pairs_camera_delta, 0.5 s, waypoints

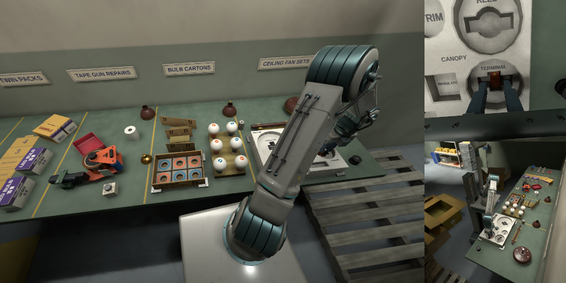R 513 34 735, 0 61 79, 99 -9 8, 27. Base. Camera 668, 0 -62 -79

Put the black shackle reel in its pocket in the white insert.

position x=+63 y=-12 z=-30 rotation rx=+0.0 ry=+0.2 rz=+0.3 | base forward=+0 left=+0 turn_left=+0.0
